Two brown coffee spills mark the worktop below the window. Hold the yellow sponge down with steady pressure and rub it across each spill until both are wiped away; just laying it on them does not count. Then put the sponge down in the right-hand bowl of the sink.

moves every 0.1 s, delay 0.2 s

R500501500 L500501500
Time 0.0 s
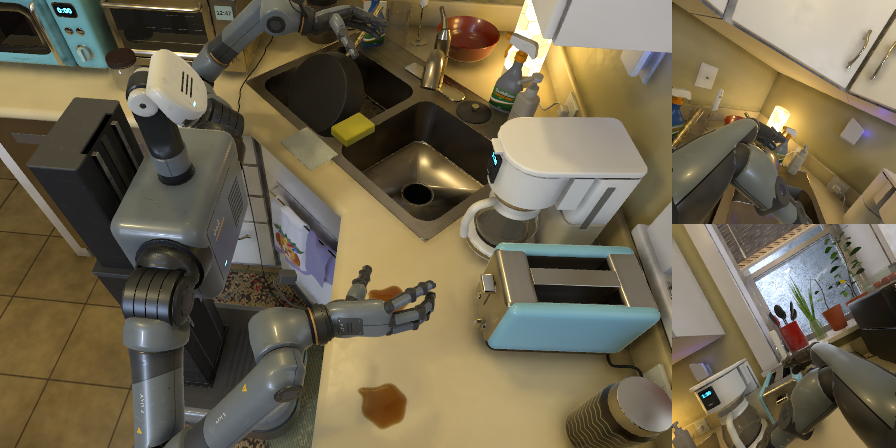C553 R524669347559527576580471448096t517487622i529606624m506607625r482607621e423727291 L520651502577540449441512420096t517513622i529394623m506393625r482393621e402696520

hold
L500501500498500500500
L500502500495499500500
L500503501492498500500
L500504501489498501500
L500504501486497501500
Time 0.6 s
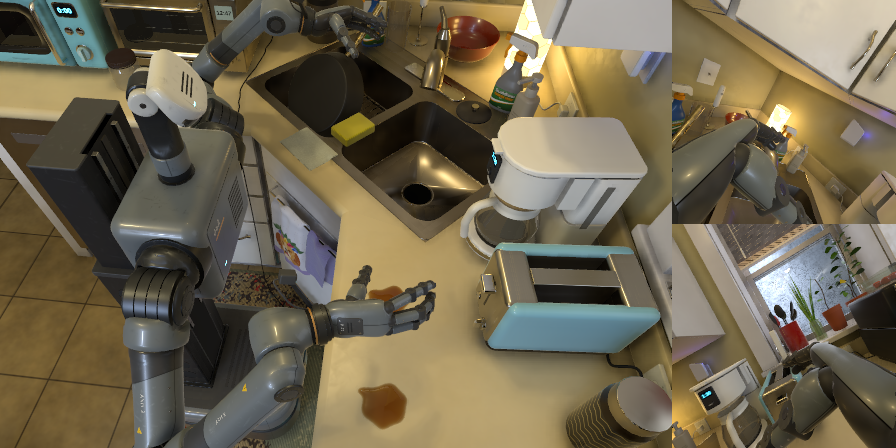C553 R524669347559527576580471448096t517487622i529606624m506607625r482607621e423727291 L520651502577538449442509419096t517513622i529394623m506393625r482393621e402696520

L501505501482496501500
L501506502479495501500
L501506503477494501500
L500507503475494502500
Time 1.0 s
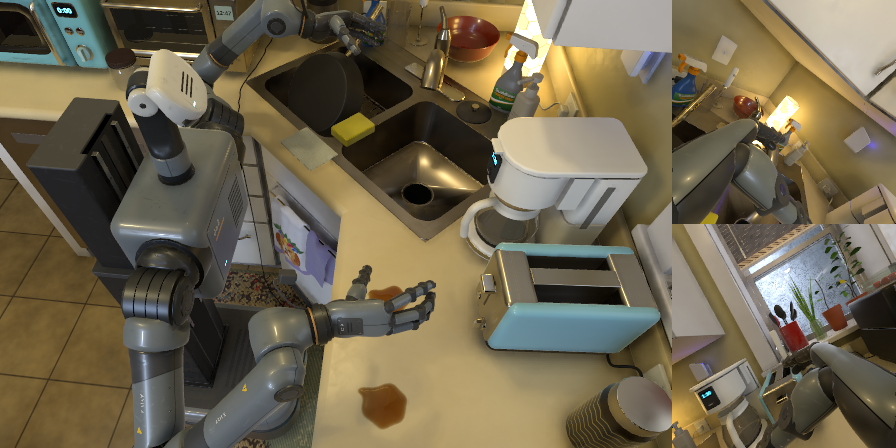C553 R524669347559527576580471448096t517487622i529606624m506607625r482607621e423727291 L520652502579525445446488417096t517513622i529394623m506393625r482393621e402697520

L500509504472493502500
L500510505469492502500
L500511505467491503500
L500512506466489504500
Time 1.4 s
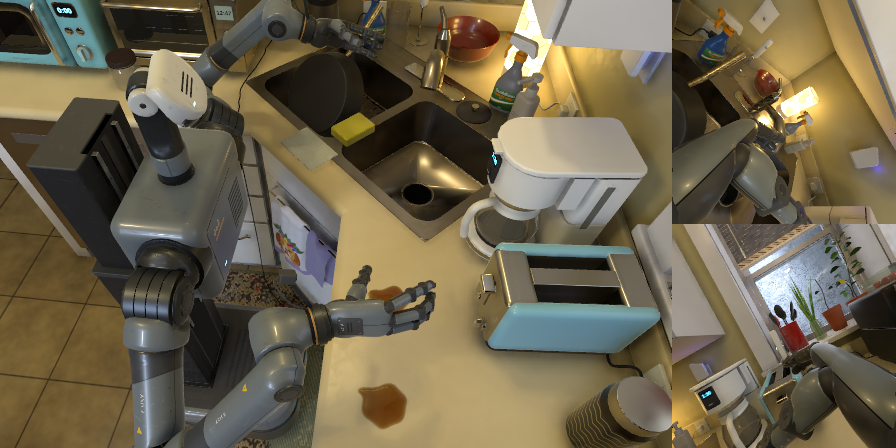C553 R524669347559527576580471448096t517487622i529606624m506607625r482607621e423727291 L520655504585506447455454424096t517513622i529394623m506393625r482393621e401698519

L499515507464488504500
L498516507463488504500
L498518507462487505500
L497520507461485506500
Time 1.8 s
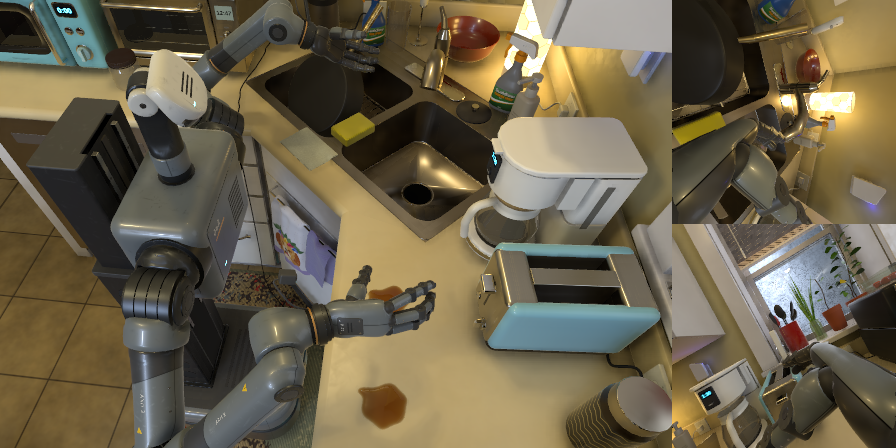C553 R524669347559527576580471448096t517487622i529606624m506607625r482607621e423727291 L520659507592487464469418452096t517513622i529394623m506393625r482393621e400699518

L496522506461484506500
L495523504460484506500
L495523503460483507500
L494524503460483508500e498501499
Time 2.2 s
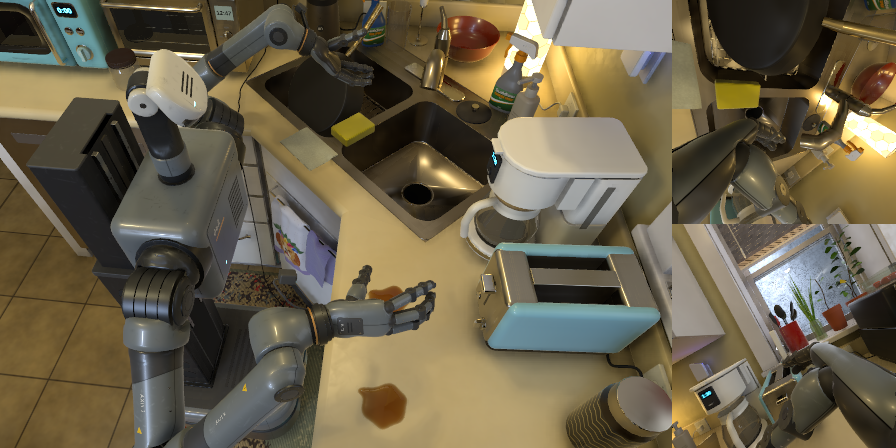C553 R524669347559527576580471448096t517487622i529606624m506607625r482607621e423727291 L519667511598483495483402502096t517513622i529394623m506393625r482393621e397700516

L493525501462482508500e498503498
L492525499462482508500e496503497
L491525497463482509500e497501498
L490524495464482509500e498501498
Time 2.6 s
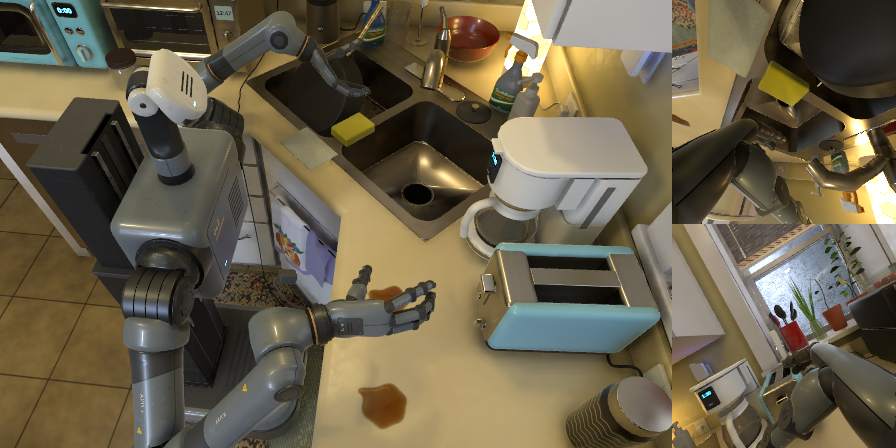C553 R524669347559527576580471448096t517487622i529606624m506607625r482607621e423727291 L517677513597498524486413548096t517513622i529394623m506393625r482393621e396701515

L491522493466482509500e497501498
L491520492468483509500e497502498
L491519491469484509500e498501498
L491518491471484509500e499500499
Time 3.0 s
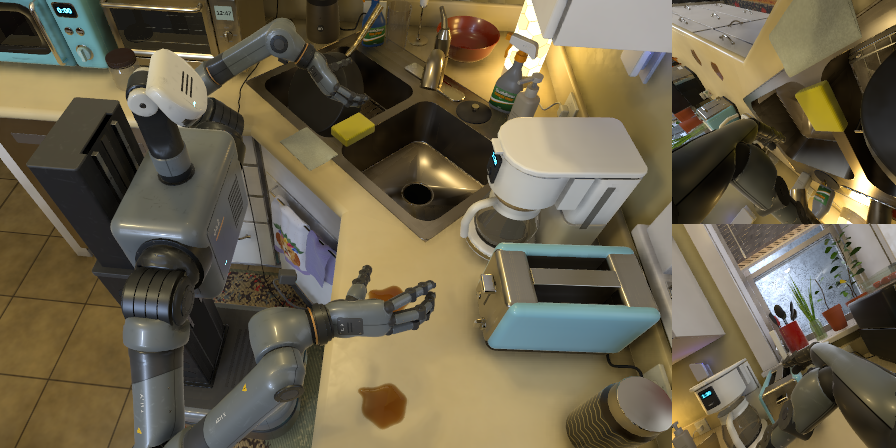C553 R524669347559527576580471448096t517487622i529606624m506607625r482607621e423727291 L512688512586529542478447582096t517513622i529394623m506393625r482393621e394702513

L491515491474485509500e498500499
L492513491476486508500e500500499
L493512491478487508500e499500499
L494510492480488507500e499500499
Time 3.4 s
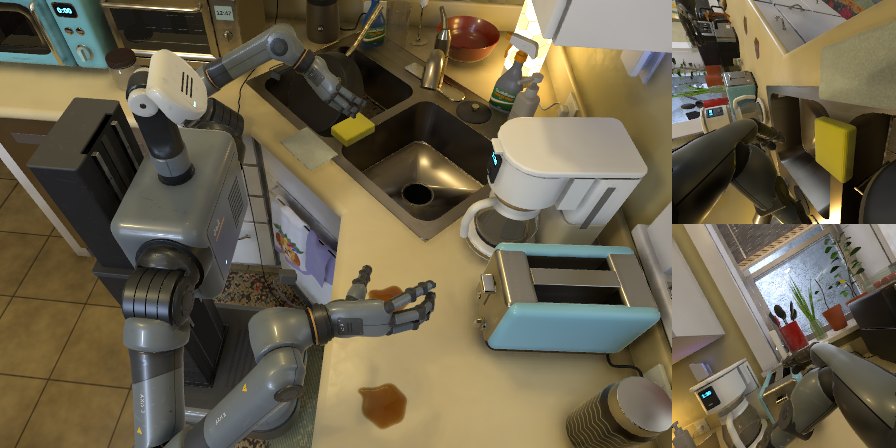C553 R524669347559527576580471448096t517487622i529606624m506607625r482607621e423727291 L508696508569558542461481590096t517513622i529394623m506393625r482393621e393703512

L494508492483490506500e499500499
L495507493486491506500e499500500
L496506495488493505500
L498504496491495503500
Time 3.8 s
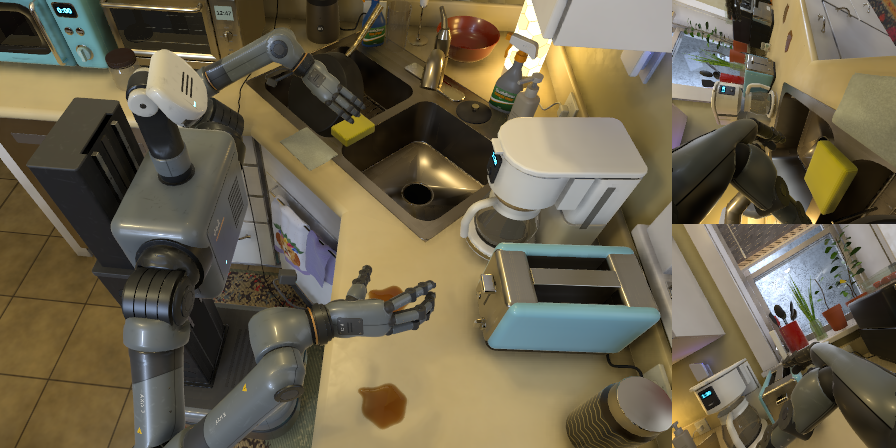C553 R524669347559527576580471448096t517487622i529606624m506607625r482607621e423727291 L504700504555577533446502584096t517513622i529394623m506393625r482393621e392704511

L498503497494496502500
L499502498497498501500
hold
hold
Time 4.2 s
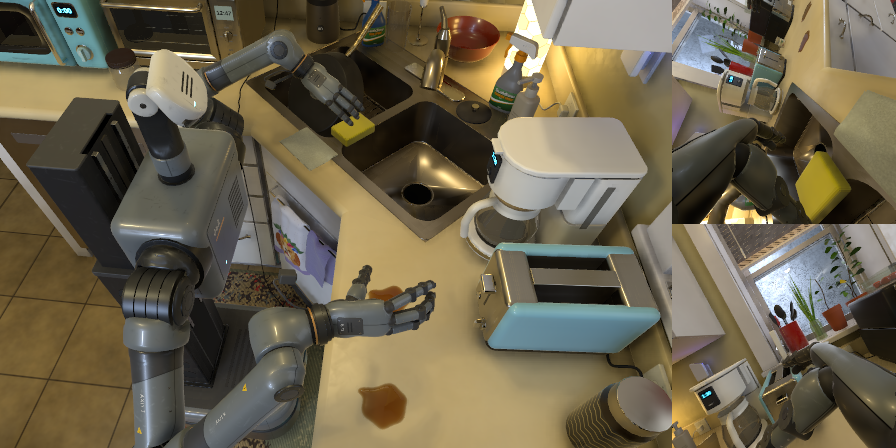C553 R524669347559527576580471448096t517487622i529606624m506607625r482607621e423727291 L503702502547584526438510578096t517513622i529394623m506393625r482393621e391704511

hold
hold
L500502500
hold
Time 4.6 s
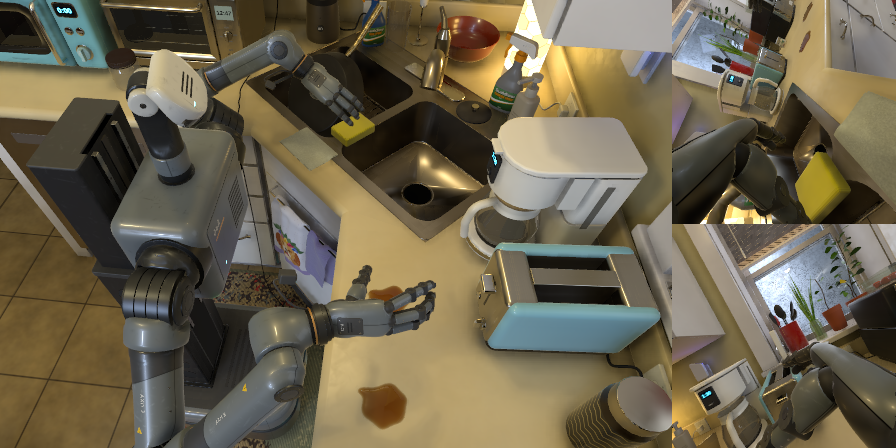C553 R524669347559527576580471448096t517487622i529606624m506607625r482607621e423727291 L503702502547584526438511578096t517513622i529394623m506393625r482393621e391704511

hold
hold
L502506502t500496501i500504501m500505500r500505500e505507500
L505512504e509512500
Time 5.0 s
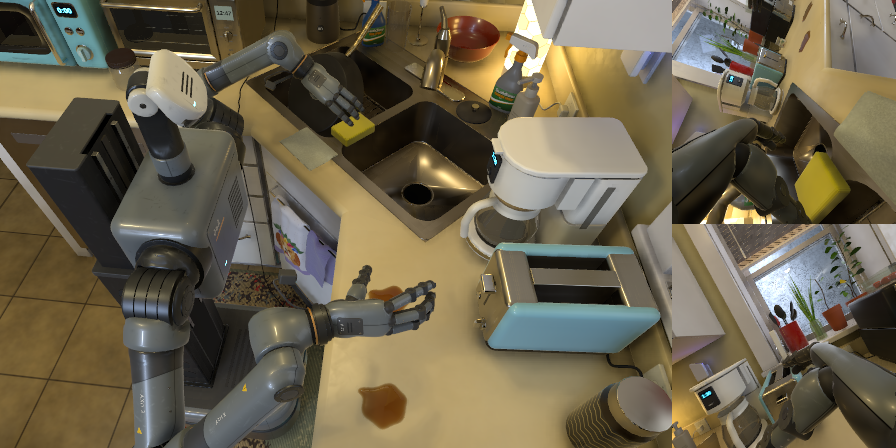C553 R524669347559527576580471448096t517487622i529606624m506607625r482607621e423727291 L503703502547584526438511578096t517513622i529394623m506393625r482393621e391704510

L510520506500500501500i500504501m500505500r500505500e510516500
L513527508t500498501i500502500e510513500
L515529508
L514528508
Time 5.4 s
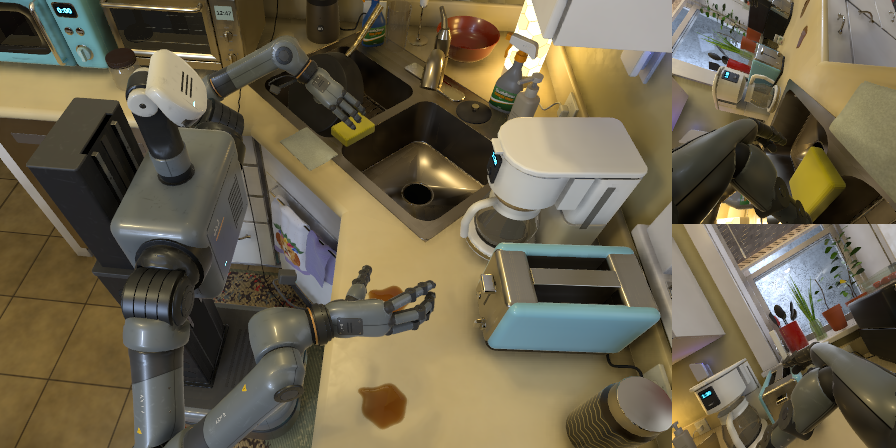C553 R524669347559527576580471448096t517487622i529606624m506607625r482607621e423727291 L506709504547584526438510578094t517509623i529398625m506398625r482398621e394709510

L511523507
L509518505
L506512503
L504507502
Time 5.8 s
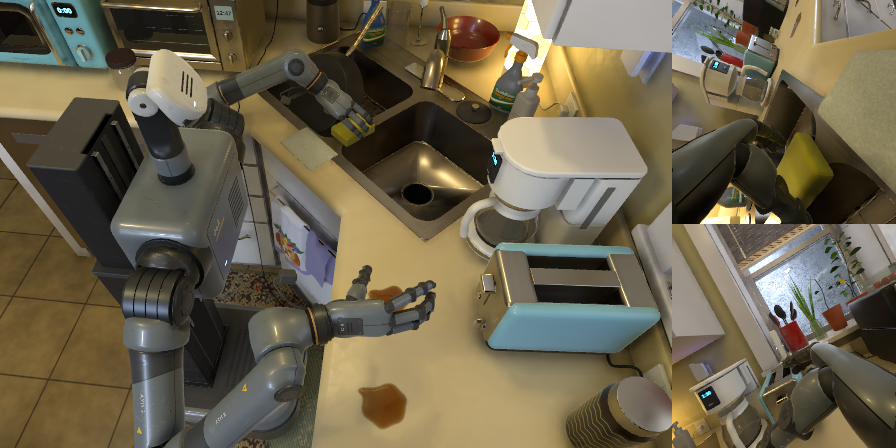C553 R524669347559527576580471448096t517487622i529606624m506607625r482607621e423727291 L511718507547585526438510578092t517508623i529400624m506399625r483399621e396712510

hold
L500502500
hold
hold
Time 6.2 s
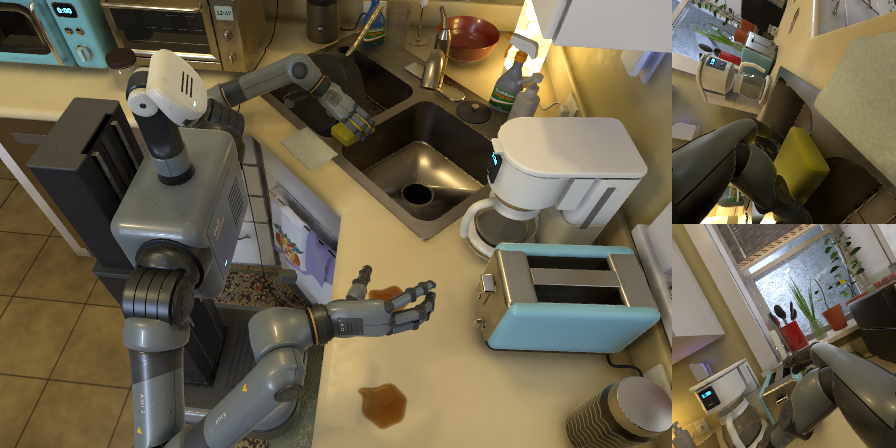C553 R524669347559527576580471448096t517487622i529606624m506607625r482607621e423727291 L513722508547584526438510578092t517508624i529399624m506399625r483399621e397713510

Lt500497500i500504500m500503500r500503500
Lt500491500i499509500m500508500r501508500
Lt500488500i499513500m500512500r501512500
Lt500489500i499512500m500512500r501512500
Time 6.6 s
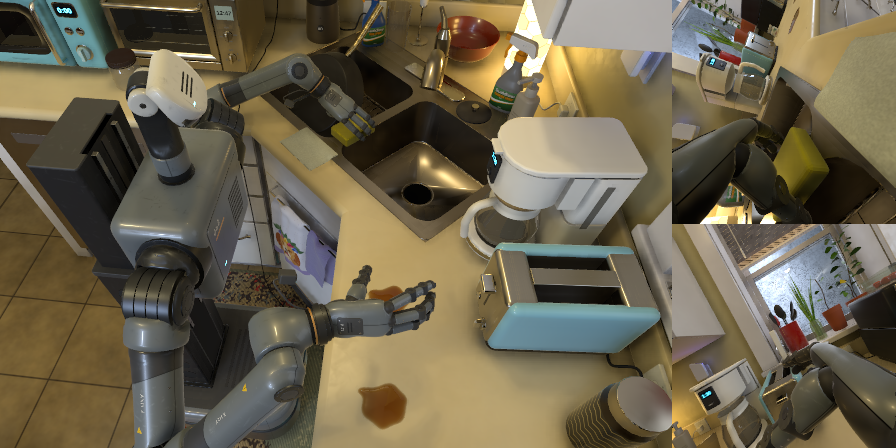C553 R524669347559527576580471448096t517487622i529606624m506607625r482607621e423727291 L513722508547584526438510578088t517506624i528402625m506400625r483400621e397713510

Lt499490500i499506500m500511500r501510500
Lt500495500i499506500m500505500r500505500
Lt500495500m500504500r500503500
hold
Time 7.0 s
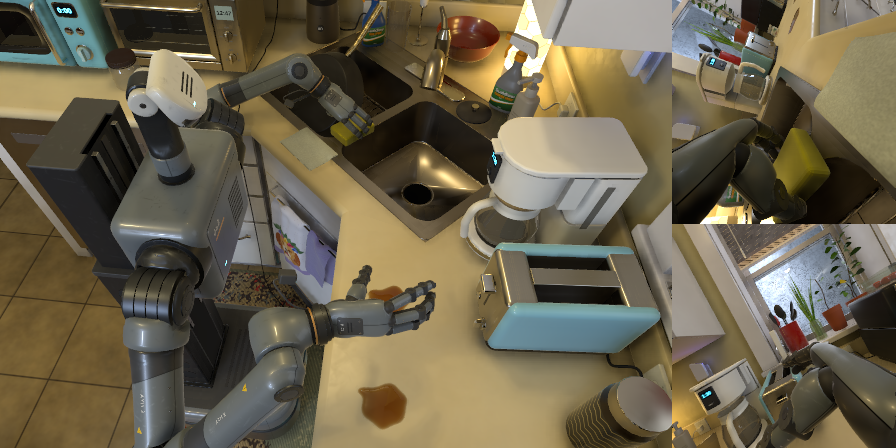C553 R524669347559527576580471448096t517487622i529606624m506607625r482607621e423727291 L513722508547584526438510578065t517495624i527413625m506414625r484414621e397713510

Lt500495500
Li500503500r500503500
Lt501483499i499510500m500505499r500505500
Lt502472497i499516499m500508499
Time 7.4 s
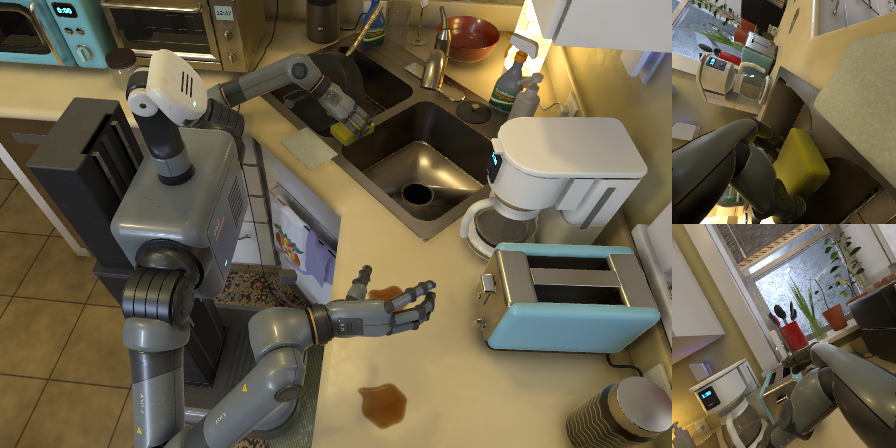C553 R524669347559527576580471448096t517487622i529606624m506607625r482607621e423727291 L513722508547584526438510578063t517494624i527415625m506415625r484416621e397713510

R500501499 L500500500t502471495i499518498m500510498r500504500
R499501496499501501500 L500496499t502480497m500509499r501506500
R498502490497502501500 L500489498t501490499i499511499m500508500r501508500
R496502481494504502500 L501478494t501496500i499508499r501508500
